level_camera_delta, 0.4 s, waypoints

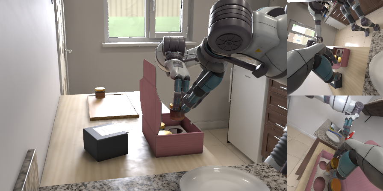R 125 307 1008, -7 97 -23, 2 -23 -97, 48, tips 22 23 153, 30 91 155, 5 93 155. L 120 219 735, -49 85 20, -38 0 -92, 36, tips 22 -30 153, 30 -86 154, 6 -87 154. Base. Camera 445, 0 26 97, 100 0 0

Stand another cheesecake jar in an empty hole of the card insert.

R520499455499500500485t500515498i500492499m500495499 L500500500500500500501t500500500i500499500 B500500500
